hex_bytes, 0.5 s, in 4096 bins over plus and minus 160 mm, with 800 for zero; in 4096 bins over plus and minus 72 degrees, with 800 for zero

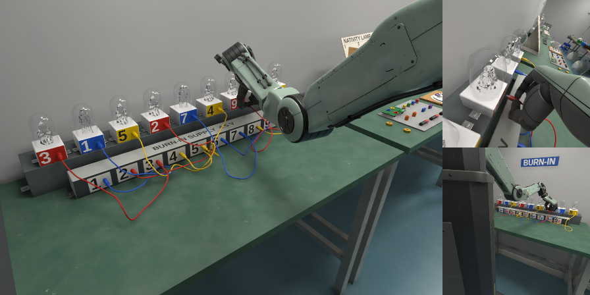R 99 455 1056, -16 96 23, 82 0 57, 0, tips 23 43 128, 25 66 130, 8 54 75, -14 53 66. Base. Camera 554, 0 51 86, 100 0 0

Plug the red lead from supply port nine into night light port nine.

8937FC8277F27EA835FFF80281B7F680080080080080280C8007F280E800800800
